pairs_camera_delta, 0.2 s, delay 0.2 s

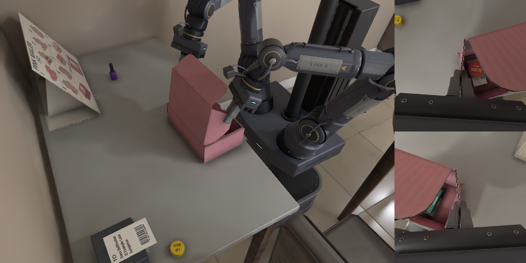R -56 -206 1022, -31 85 42, -83 -46 31, 2. L 90 -39 871, -44 71 55, -22 -68 70, 2. Base. Camera 800, 1 -67 -74

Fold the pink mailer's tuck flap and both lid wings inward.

R: position x=+13 y=-7 z=+11 rotation rx=-4.8 ry=+18.1 rz=+18.9 grip=-2 | L: position x=-22 y=-28 z=+30 rotation rx=+2.3 ry=-12.9 rz=-9.3 grip=-2 | base forward=+0 left=+0 turn_left=+0.0
